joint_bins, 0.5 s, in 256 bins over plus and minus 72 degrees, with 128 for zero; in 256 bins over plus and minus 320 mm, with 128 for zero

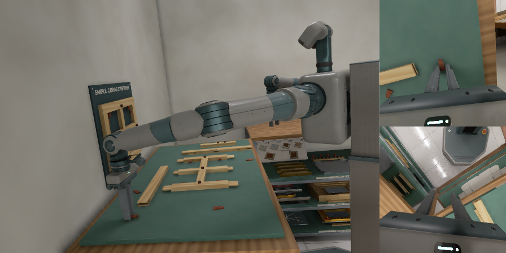R joints 86 57 -73 135 98 -101 -95, 433 -267 974, 0 0 -100, 12 99 0, 52. L joints 107 80 -120 60 -81 80 6, 468 813 870, 0 0 -100, -48 88 0, 19. Torso joints 658. Base. Camera -336 1301 1314, 68 -72 -17, -74 -67 -12

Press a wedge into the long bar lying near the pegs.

128 128 128 128 128 128 128 104 138 127 133 154 122 139 178 0 128 128 128 128
